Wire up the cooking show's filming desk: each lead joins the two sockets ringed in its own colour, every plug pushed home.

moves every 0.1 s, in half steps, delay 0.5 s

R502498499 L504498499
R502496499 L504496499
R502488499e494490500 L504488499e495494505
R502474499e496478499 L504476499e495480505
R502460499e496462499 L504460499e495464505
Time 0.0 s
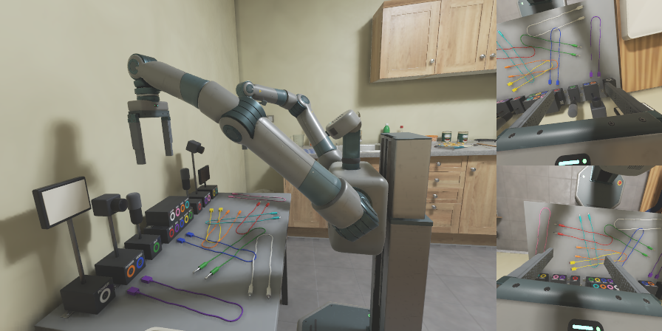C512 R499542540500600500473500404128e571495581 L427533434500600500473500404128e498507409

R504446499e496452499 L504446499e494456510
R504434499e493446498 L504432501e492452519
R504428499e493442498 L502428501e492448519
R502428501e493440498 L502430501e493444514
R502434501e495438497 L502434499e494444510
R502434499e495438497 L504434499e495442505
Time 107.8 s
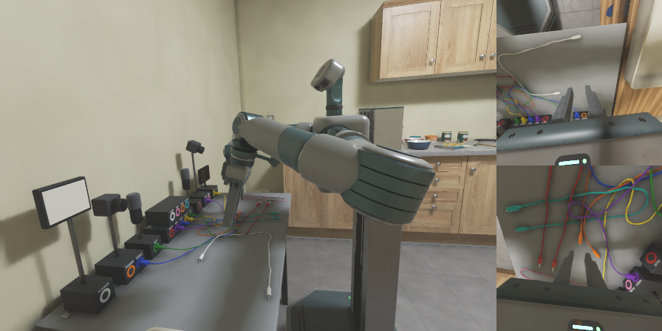C512 R483610546505596527401500516028e500528609 L482576404473596505483500401031e550531334

R502498504 L504498506
L504498506
hold
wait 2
L502498502
hold
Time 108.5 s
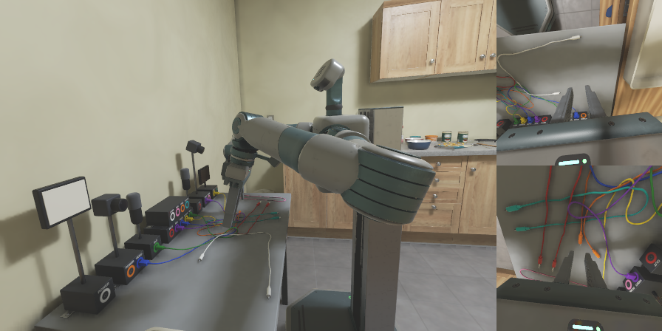C512 R483610547505596527401500516028e500528609 L482576404473596505484500401031e550531334

hold
R506526492500492502500
R510554486500486502500
R512576490
R508578502
R506568512500496500500
R503554516
R504540512
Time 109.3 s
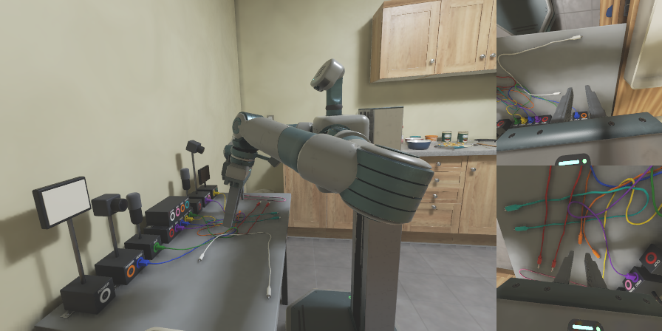C512 R483611546504596527401500515028e500529609 L482576404473596505484500401031e549531334

R504528506
R502516494
R501508484
R499502474
R499500470
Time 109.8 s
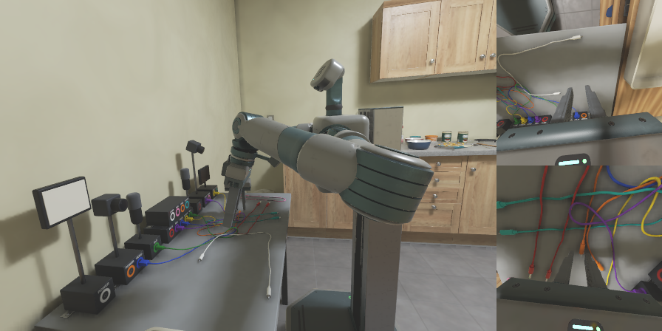C512 R484626547502596528400500510028e499539609 L482576404473596505484500401031e549531334

R499500476
hold
hold
R502498500
hold
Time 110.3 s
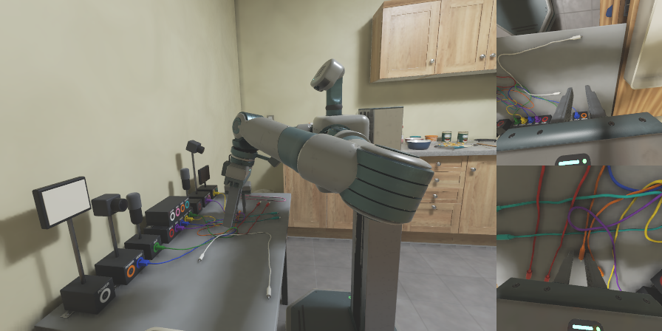C512 R484628545502596528400500510028e499540607 L482576404473596505484500401031e549531334

hold
hold
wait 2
R502498502500500500472
hold
hold
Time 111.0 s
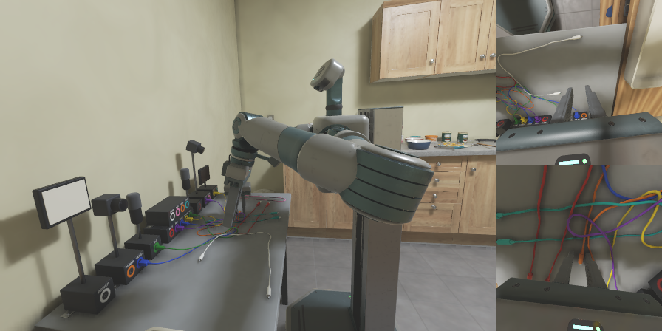C512 R484628542502596528400500510028e497541604 L482576404473596505483500401031e549531334

hold
hold
hold
R502468500e498474500
R502432500500494500500
R500390500500478500500
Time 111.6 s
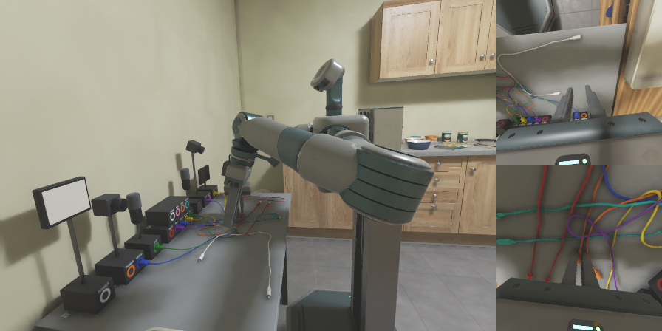C512 R484628542502596528400500510010e497541604 L482576404473596505484500401031e549531334

R496366496500456500500
R482360485500438500500
R463368469500424500500
R436396450500418500500
R414428433502414500500
